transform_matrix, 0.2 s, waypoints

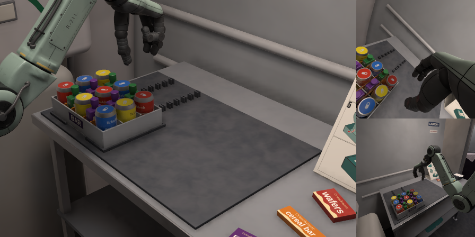R 521 -178 1111, 0 -3 -100, 97 -25 1, 60, tips 19 17 149, 31 95 150, 8 96 150, -13 48 79. Camera -464 -716 1556, 80 36 -49, 40 -91 -1
matrix: 0.255 0.967 0.002 0.521 0.967 -0.255 -0.029 -0.178 -0.028 0.009 -1.000 1.111; gripper: 0.060; thumb: 0.019 0.017 0.149; index: 0.031 0.095 0.150; middle: 0.008 0.096 0.150; ring: -0.013 0.048 0.079

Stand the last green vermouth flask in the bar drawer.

done
